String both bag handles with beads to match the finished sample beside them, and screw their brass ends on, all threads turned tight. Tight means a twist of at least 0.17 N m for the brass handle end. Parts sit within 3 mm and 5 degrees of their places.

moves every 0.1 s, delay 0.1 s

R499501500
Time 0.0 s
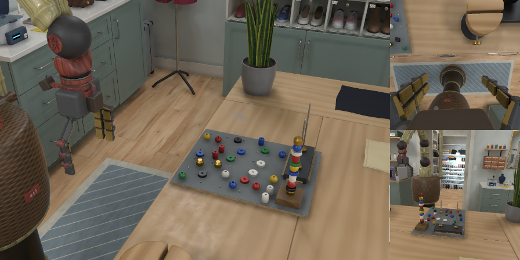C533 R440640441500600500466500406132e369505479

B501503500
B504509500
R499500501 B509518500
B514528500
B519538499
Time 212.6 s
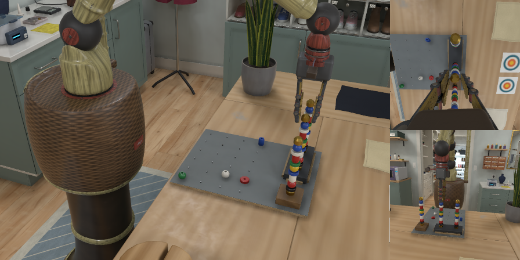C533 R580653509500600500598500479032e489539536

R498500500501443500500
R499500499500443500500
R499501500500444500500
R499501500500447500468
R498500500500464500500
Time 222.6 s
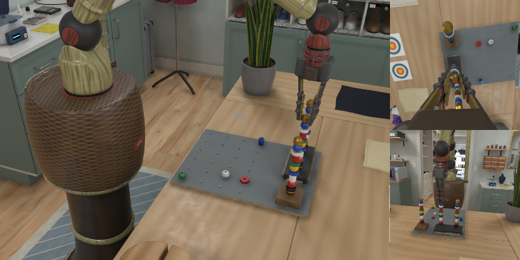C533 R580653509500600500415500553022e489539536

R500500500499558499500
R499500500499558499500
R499500499499555499510
R499500499499537500509
R499500499499517500500
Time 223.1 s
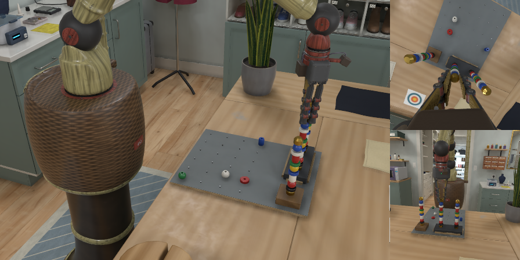C533 R580653509500600501497499600022e489539536

hold
R498500500
R498500500500500499500
hold
hold
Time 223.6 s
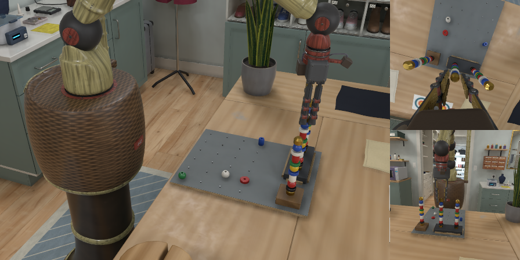C533 R580653509500600500505500600032e489539536

R499500500
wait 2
R498500500500477500500
R498500500500454500500
R499501500500443500500
R499501500500442500500
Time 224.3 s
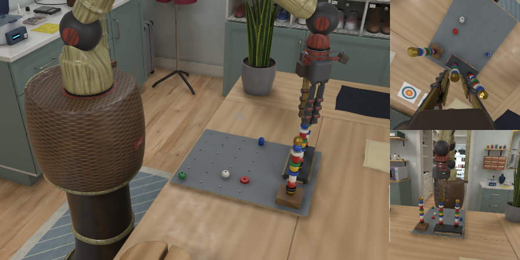C533 R580653509500600500465500594032e489538536

R499501500500442500500
R498500500501442500500
R498500499501442500500
R498500499500442500500
R499500500500442499500
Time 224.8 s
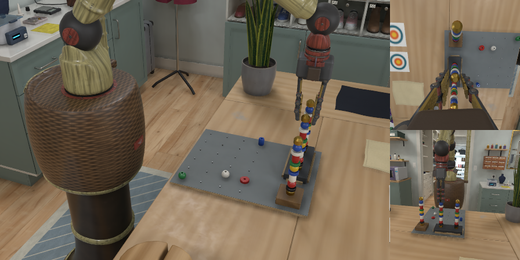C533 R580653509500600500402500518032e489539536

R499500500501442500500
R499500499501442500500
R499501499500442500500
R498501500500442500500
R498500501500442500500
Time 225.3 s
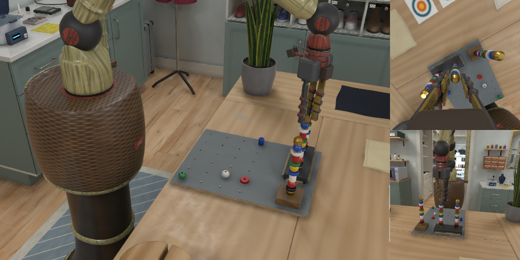C533 R580653509500600500434500425032e489539536

R498500500501442500500
R499500500501442500500
R499500499500442499500
R499500500500442499500
R498500500500442500500
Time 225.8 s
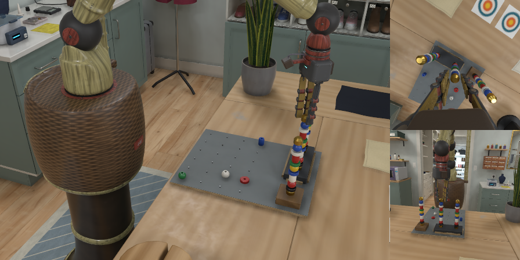C533 R580653509500600500530500405032e489539536

R498501500500442500500
R499501499500442500500
R499500499501442500500
R499500500501442500500
R498500500500442500500
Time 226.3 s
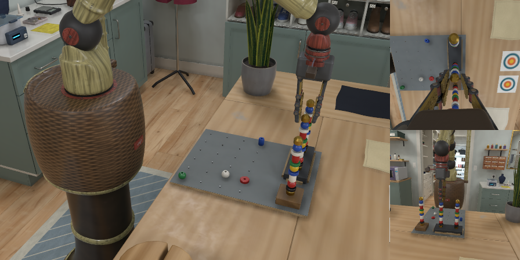C533 R580653509500600500597500477032e489539536

R498500500500442499500
R499500500500442499500
R498501500501442500500
R499501500500446500468
R499500499500464500500
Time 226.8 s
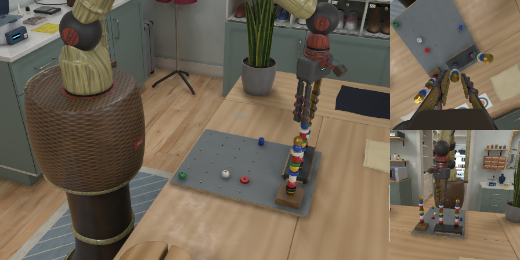C533 R580653509500600500570500571032e489539536

R498500500500487500500
R498500500500518500500
R498500500500543500500
R499500500500555500500
R499500499500558500500
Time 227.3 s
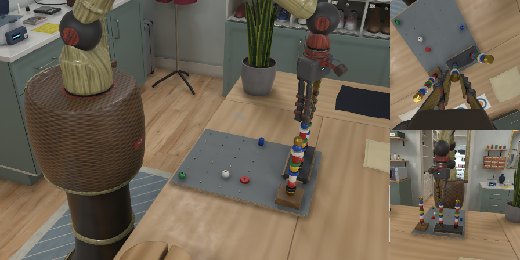C533 R580653509500600500581500559023e489539536

R499500500500558500500
R499500500499558500500
R499500500499558500500
R499500500500558500500
R499500500500558500500
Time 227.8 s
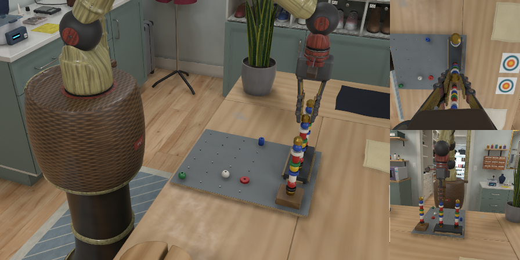C533 R580653509500600500592500461022e489539536

R499500500500558500500
R499500500500558500500
R499500500500558500500
R499500500500558500500
R499500500500558500500
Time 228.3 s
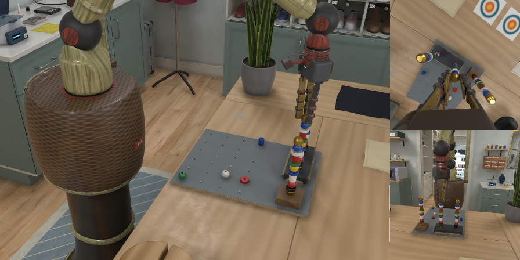C533 R580653509500600500514500401022e489539536

R499500500500558500500
R499500500500558500500
R500500500500558500500
R500500500499559500500
R500500500499559500500
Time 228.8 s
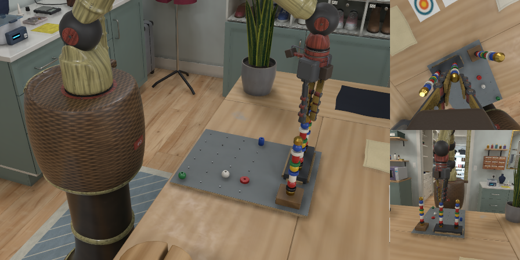C533 R580653509500600500422500437022e489539536

R500500500499558500500
R500500500500558500500
R500500500500558500500
R499500500500558500500
R499500500499558500500
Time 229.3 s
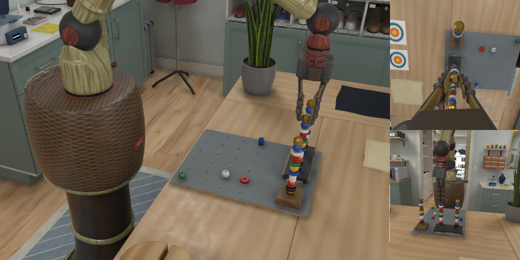C533 R580653509500600500406500534022e489539536

R499500500499558500500
R500500500499558500500
R500500499500558499500
R499500499499555499510
R499500499499537500509
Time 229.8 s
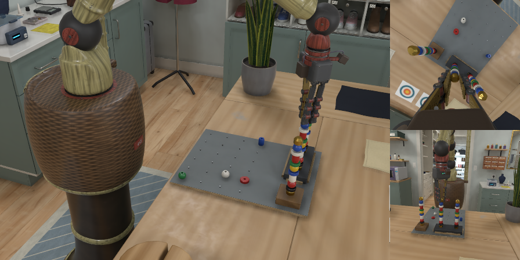C533 R580653509500600501481499598022e489539536

R499500499499517500500
hold
hold
R498500500500500500500
hold
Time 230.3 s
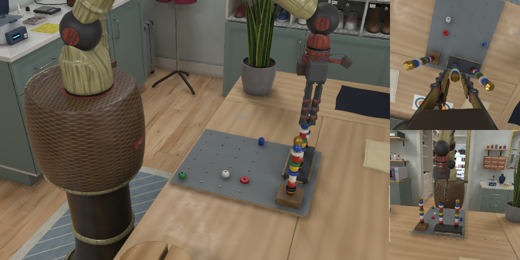C533 R580653509500600500505500600032e489539536

hold
hold
R499501500500477500500
R499501500500454500500
R499500500501443500500
R498500500501442499500
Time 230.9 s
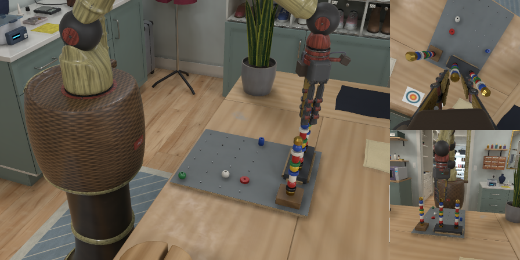C533 R580653509500600500475500597032e489539536

R498500499501442499500
R498500500500442500500
R499500500500442500500
R499501500500442500500
R499501499500442500500
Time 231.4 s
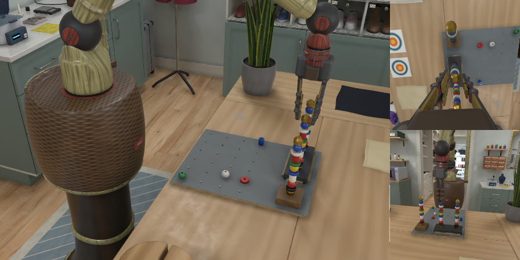C533 R580653509500600500404500528032e489539536

R498500500501442500500
R498500500501442500500
R499500499500442500500
R499501499500442500500
R499500500501442500500
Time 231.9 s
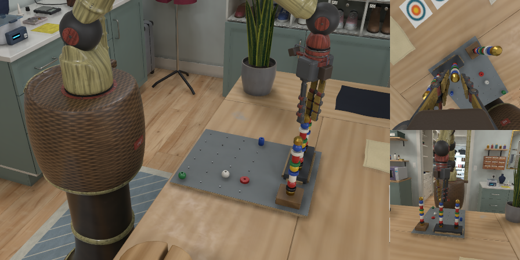C533 R580653509500600500426500432032e489539536

R498500500501442500500
R498500500500442499500
R498501500500442499500
R499500500500442500500
R499500500500442500500
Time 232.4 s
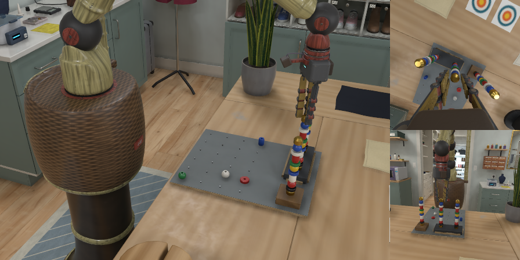C533 R580653509500600500520500402032e489539536

R499500500500442500500
R498501500501442500500
R499500500501442500500
R499500499500442500500
R499500499500442499500
